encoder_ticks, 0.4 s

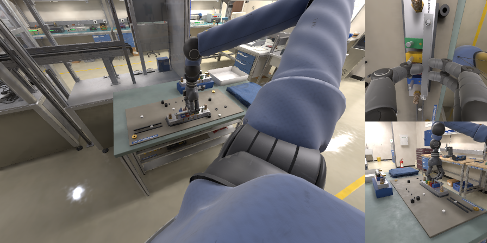R joints -6 114 -4 129 -67 12 -22, 485 -562 80, -1 0 -100, -90 45 1, 9, tips 0 -17 159, 15 14 160, -15 14 158. Torso joints 596. Base. Head -48 44. Camera 108 -69 586, 48 -53 -70, -74 -67 0
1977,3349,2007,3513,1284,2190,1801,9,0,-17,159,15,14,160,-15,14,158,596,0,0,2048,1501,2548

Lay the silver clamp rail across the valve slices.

1972,3345,2006,3513,1287,2182,1801,0,0,-1,149,15,0,153,-15,3,151,596,0,0,2048,1502,2548
